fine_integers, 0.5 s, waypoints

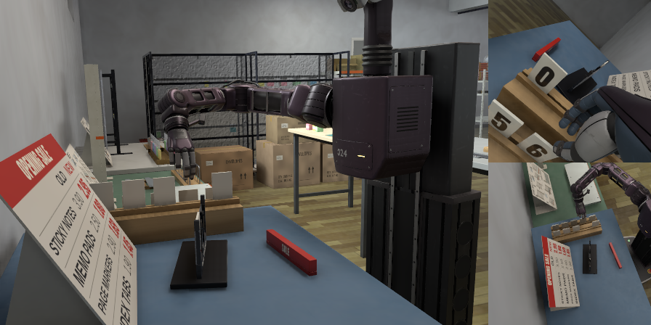R 399 -300 129, 0 0 -100, 21 98 0, 15, tips 13 26 105, 20 53 106, 5 53 105, -8 34 55, -18 32 50. Base. Camera 827 753 355, -48 -86 -17, -87 50 -3
39945,-30007,12873,-3271,-31211,-1,1508,1282,2568,10466,2005,5331,10555,505,5339,10512,-834,3411,5521,-1803,3249,5044,0,0,0

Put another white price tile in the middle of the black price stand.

39924,-30060,8722,-3302,-31245,-41,438,1283,3068,10466,2005,4731,10555,505,4839,10512,-857,3438,5522,-1781,3245,5050,-7,11,-1
